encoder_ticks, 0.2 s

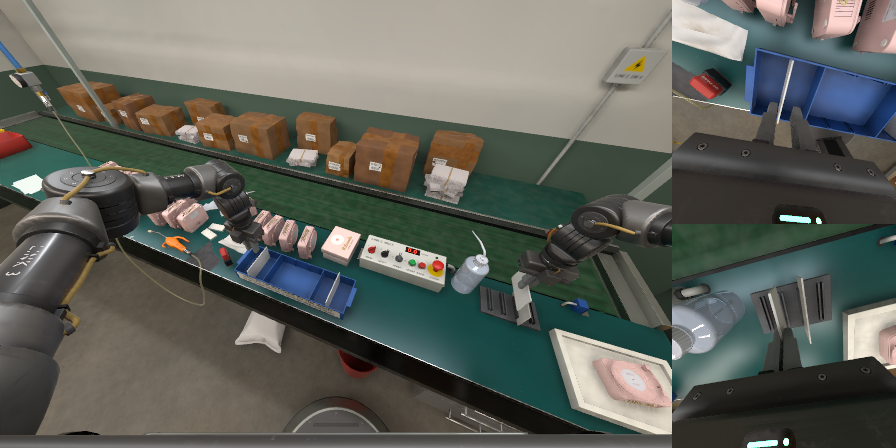R joints 95 65 -122 85 -62 4 -48, 464 -561 142, 0 0 -100, -37 -93 0, 2. L joints 86 27 -109 68 -69 4 110, 611 288 134, 1 0 -100, -38 -92 0, 20. Torso joints 798. Base. Head 0 46. Camera 131 0 746, 70 0 -72, 0 -100 0
3125,2786,659,3015,1340,2097,1503,2,3026,2350,809,2817,1261,2094,3300,20,798,0,0,2048,2047,2569

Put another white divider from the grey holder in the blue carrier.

3217,2805,665,3049,1247,2115,1509,0,3027,2350,810,2818,1260,2094,3301,20,798,0,0,2048,2047,2569
